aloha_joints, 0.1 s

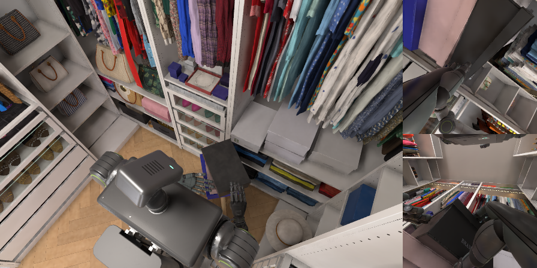R joints -8 -2 52 -32 89 22, 417 -107 730, 82 57 1, -4 3 100, 107, tips 18 -10 147, 24 120 150, 5 110 150, -15 110 145, -33 113 127. L joints -9 1 67 113 -96 40, 332 89 798, -9 -56 82, -39 78 49, 36, tips 66 -123 88, 32 -172 110, 5 -182 121, -21 -172 116, -47 -143 105. Torso joints 778. Camera -23 -242 2107, 42 31 -86, 52 -85 -5
[-0.165, 0.025, 1.169, 1.979, -1.676, 0.699, 0.31, 0.066, -0.123, 0.088, 0.032, -0.172, 0.110, 0.005, -0.182, 0.121, -0.021, -0.172, 0.116, -0.047, -0.143, 0.105, -0.135, -0.041, 0.912, -0.555, 1.559, 0.382, 0.94, 0.018, -0.010, 0.147, 0.024, 0.120, 0.150, 0.005, 0.110, 0.150, -0.015, 0.110, 0.145, -0.033, 0.113, 0.127, 0.778]

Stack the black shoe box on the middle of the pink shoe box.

[-0.159, 0.025, 1.154, 1.979, -1.679, 0.687, 0.32, 0.066, -0.123, 0.088, 0.033, -0.172, 0.112, 0.005, -0.182, 0.121, -0.021, -0.172, 0.116, -0.047, -0.146, 0.102, -0.124, -0.039, 0.885, -0.551, 1.577, 0.375, 0.81, 0.021, 0.024, 0.150, 0.023, 0.106, 0.153, 0.006, 0.099, 0.150, -0.015, 0.112, 0.145, -0.033, 0.114, 0.127, 0.778]
